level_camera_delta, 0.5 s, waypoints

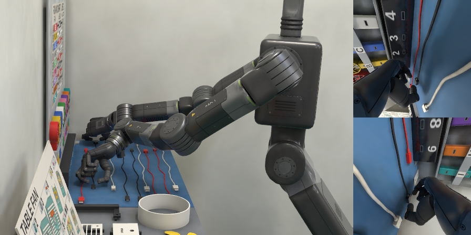R -291 588 2008, -13 64 75, -98 1 -17, 14, tips 17 27 107, 18 67 108, 6 44 75, -10 40 66, -22 39 60. L -224 586 1512, 9 64 -76, 99 0 12, 11, tips 17 -28 106, 18 -66 108, 6 -43 75, -10 -40 66, -22 -39 59. Base. Camera 601, 1 23 97, 100 -6 0

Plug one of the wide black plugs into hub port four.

R501517499500501500499t500501500i500499500m500500499r500500500l500500500 L501518499500501499501t500500500m500500500r500500501l500500500 B500500500
